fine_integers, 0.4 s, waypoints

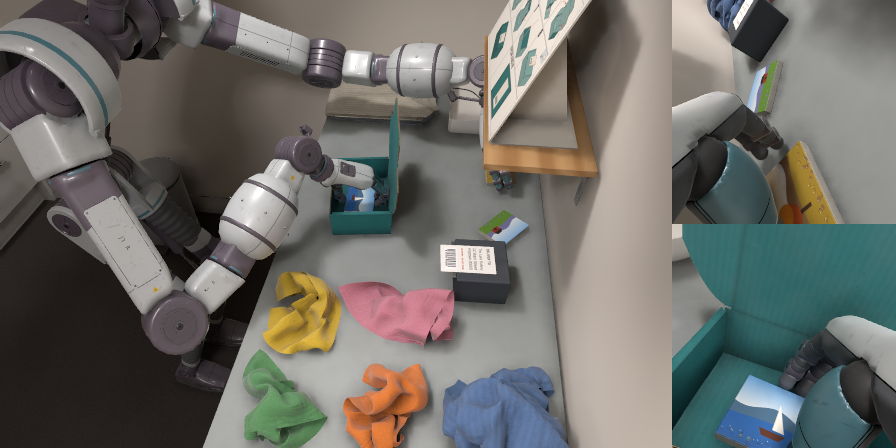R 568 89 826, 1 28 -96, 99 11 4, 72, tips 22 13 154, 30 104 154, 6 106 154. L 923 254 828, 36 2 -93, -6 100 0, 119, tips 21 12 152, 30 -129 154, 6 -129 154. Base. Camera 774 -873 1728, -19 68 -71, 98 21 -7
56798,8858,82588,-19646,-21994,-3222,7171,2162,1275,15361,3008,10383,15447,632,10589,15445,92307,25440,82810,-888,27683,174,11900,2098,1240,15204,3032,-12914,15372,556,-12880,15424,0,0,0

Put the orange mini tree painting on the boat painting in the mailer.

56745,8864,82285,-19595,-21932,-3079,7237,2148,1100,15357,3006,10258,15448,603,10494,15444,92380,25478,81377,-896,27680,181,11900,2105,1237,15200,3021,-12824,15346,564,-12847,15420,-16,7,0
